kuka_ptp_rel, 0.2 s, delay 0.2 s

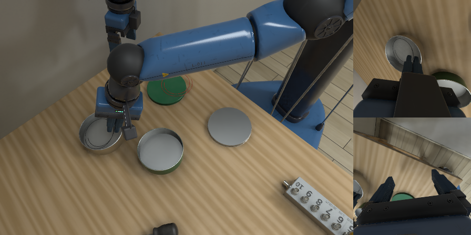R joints 2 11 95 0 -97 -136, 537 -235 69, 16 -1 -99, -72 -68 -11, 94. L joints -22 37 48 1 -64 -94, 671 -35 46, 32 -16 -93, -83 42 -36, 6. Torso joints 723. Camera 676 315 605, -23 -44 -87, -85 53 -5

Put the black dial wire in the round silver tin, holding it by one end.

R: PTP_REL {A1 0.03, A2 0.05, A3 -0.12, A4 0.02, A5 0.04, A6 -0.03}
L: PTP_REL {A1 0.39, A2 -7.01, A3 15.60, A4 0.66, A5 -2.36, A6 -0.22}
L: GRIP(46.0)
